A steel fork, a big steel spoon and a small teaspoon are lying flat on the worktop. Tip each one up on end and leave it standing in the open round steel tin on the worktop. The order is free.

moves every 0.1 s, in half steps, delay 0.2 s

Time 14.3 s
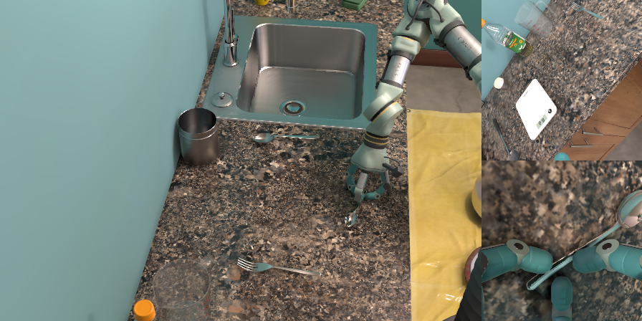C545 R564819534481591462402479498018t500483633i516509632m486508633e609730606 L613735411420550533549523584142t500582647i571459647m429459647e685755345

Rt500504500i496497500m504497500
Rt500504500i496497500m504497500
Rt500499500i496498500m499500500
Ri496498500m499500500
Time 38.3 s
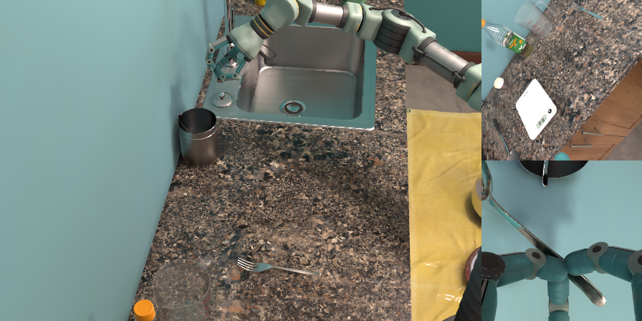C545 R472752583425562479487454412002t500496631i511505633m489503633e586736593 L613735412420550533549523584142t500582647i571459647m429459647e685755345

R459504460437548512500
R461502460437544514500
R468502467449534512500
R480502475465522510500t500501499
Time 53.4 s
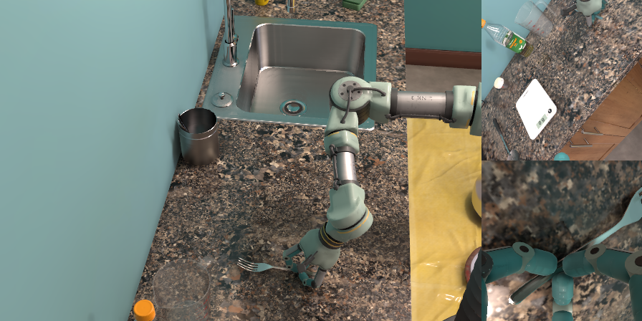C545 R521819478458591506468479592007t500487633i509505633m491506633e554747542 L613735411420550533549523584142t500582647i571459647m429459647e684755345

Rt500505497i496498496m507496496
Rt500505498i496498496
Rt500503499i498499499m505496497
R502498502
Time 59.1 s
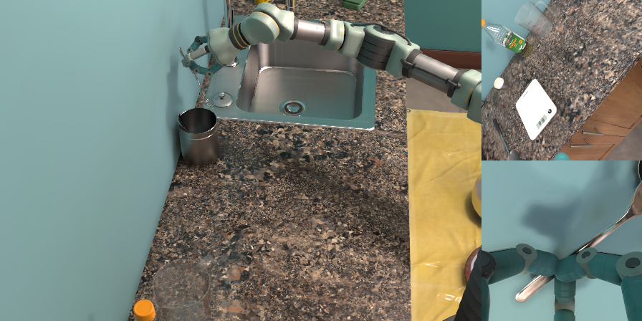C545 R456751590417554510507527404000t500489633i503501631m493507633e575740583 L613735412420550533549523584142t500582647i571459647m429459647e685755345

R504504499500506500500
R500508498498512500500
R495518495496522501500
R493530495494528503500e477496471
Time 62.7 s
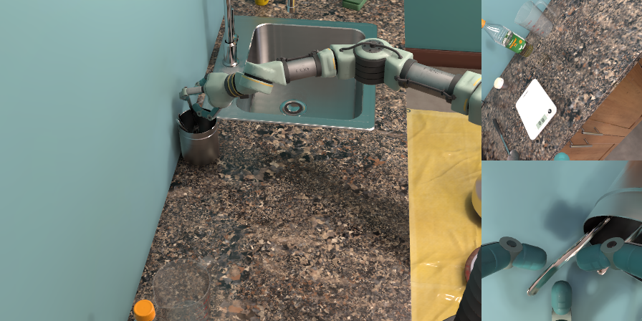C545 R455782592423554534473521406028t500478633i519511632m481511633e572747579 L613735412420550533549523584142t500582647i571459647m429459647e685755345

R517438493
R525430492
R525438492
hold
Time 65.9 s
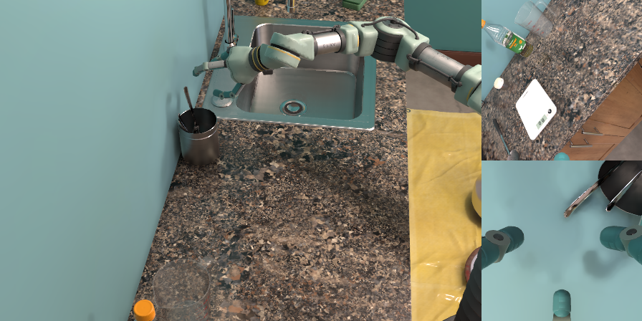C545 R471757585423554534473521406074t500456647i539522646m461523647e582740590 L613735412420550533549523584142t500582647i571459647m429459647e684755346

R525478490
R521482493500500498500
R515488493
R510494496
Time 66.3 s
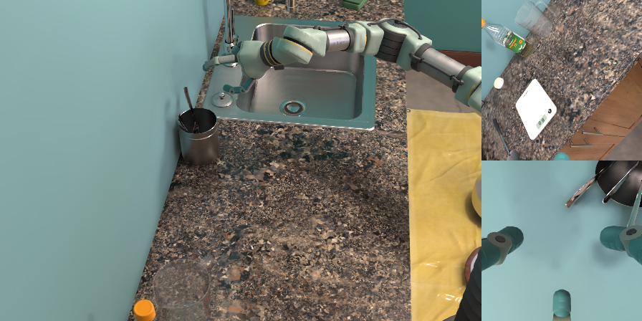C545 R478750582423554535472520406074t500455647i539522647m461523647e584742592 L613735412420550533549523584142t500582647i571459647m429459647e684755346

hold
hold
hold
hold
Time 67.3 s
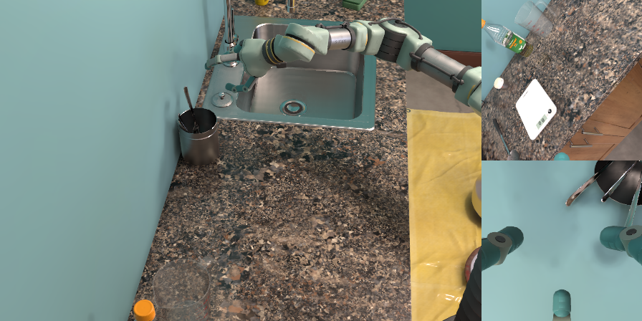C545 R479749581424555534473521406074t500455647i539522647m461523647e584742592 L613735412420550533549523584142t500582647i571459647m429459647e684755346

done
